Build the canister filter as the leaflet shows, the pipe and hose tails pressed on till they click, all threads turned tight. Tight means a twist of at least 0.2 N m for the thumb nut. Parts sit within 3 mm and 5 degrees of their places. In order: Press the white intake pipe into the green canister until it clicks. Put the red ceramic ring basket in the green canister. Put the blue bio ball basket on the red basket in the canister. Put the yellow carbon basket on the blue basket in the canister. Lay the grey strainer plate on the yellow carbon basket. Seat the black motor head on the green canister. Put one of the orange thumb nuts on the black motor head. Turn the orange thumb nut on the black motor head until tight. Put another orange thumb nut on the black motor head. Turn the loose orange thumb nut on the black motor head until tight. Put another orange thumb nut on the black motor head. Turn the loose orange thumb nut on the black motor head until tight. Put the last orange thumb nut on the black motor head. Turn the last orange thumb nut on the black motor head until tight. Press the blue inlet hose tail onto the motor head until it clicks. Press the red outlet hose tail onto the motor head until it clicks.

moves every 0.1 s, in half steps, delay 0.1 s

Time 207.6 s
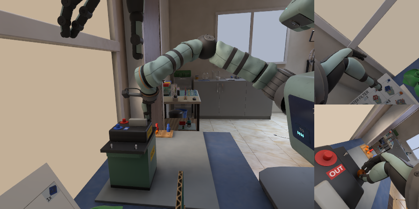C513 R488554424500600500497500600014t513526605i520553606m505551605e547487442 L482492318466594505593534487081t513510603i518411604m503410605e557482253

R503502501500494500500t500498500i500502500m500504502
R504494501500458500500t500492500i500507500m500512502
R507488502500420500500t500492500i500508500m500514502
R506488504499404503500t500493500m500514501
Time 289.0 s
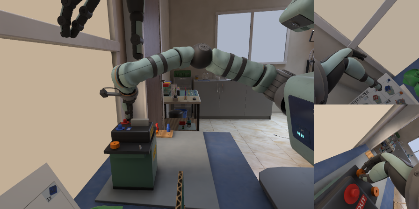C513 R470553426501600499501501600014t512526605i520553605m506551605e539496429 L482492318466594505593534487081t513510603i518411604m503410605e557482253

R506490504501392502500m500504502e539472601
R506492504498384501500m500501500e542494608
R504496501498384501500m500499499
R503498501498384501500
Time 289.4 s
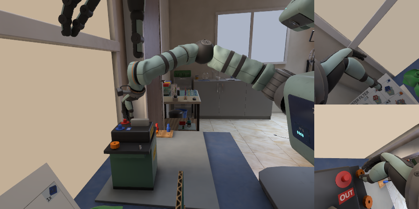C513 R471552426501600500439500579016t512526605i520553605m506555607e547491448 L483491319466594505593534487081t513510603i518411604m503410605e557482253

R501496502498384501500m500498499
R501498504498384501500
R502504506498384501500
R502510506499400503500
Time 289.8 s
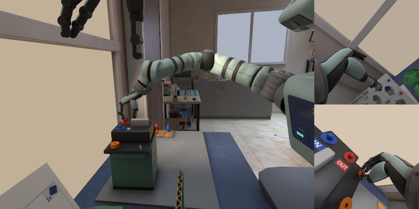C513 R471552425501600501400501502014t512526605i520553605m506553606e555501467 L482492319466594505593534487081t513510603i518411604m503410605e557482253

R501510504498482501500e497514503
R500508500497570499500e492462477
R503506497499610498500
R504506499499618498500m499501501
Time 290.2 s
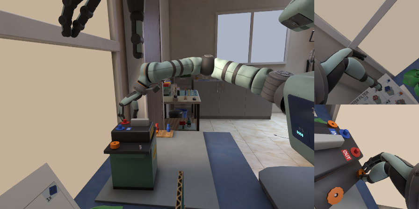C513 R470553426500600500401500486014t512526605i520553605m506552605e556503469 L482491319466594505593534487081t513510603i518411604m503410605e557482253

R501506502500620500500m499501501
R499506503502620499500
R499506504502620499500e449480382
R501504504502620499500
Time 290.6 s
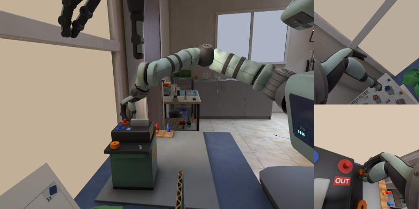C513 R470553425500600499434501575014t512526605i520553605m505551604e546492447 L482492318466594505593534487081t513510603i518411604m503410605e557482253

R503502503502620499500m500504502
R503498503502604499500m501505503
R504492501503520501500
R505488502501432502500
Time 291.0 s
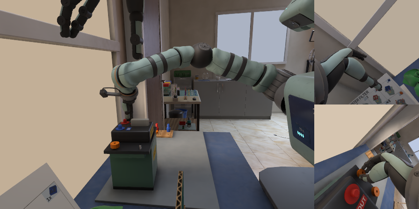C513 R470553426501600499502501600013t512526605i520552605m505551604e539496429 L482492318466594505593534487081t513510603i518411604m503410605e557482253

R506490504499392503500
R505492502499384503500m500501500
R503494501500384500500m500498499
R503496501500384500500
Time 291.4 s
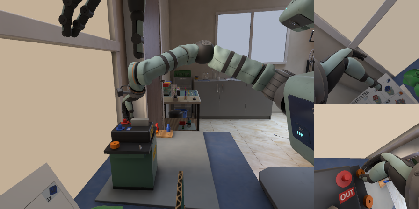C513 R471552426500600499439501579016t512526605i520553605m506555607e547492448 L483491319466594505593534486081t513510603i518411604m503410605e557482253

R501498504498384501500e542544591
R502498506498384501500
R502504506498384501500
R502510506499392503500
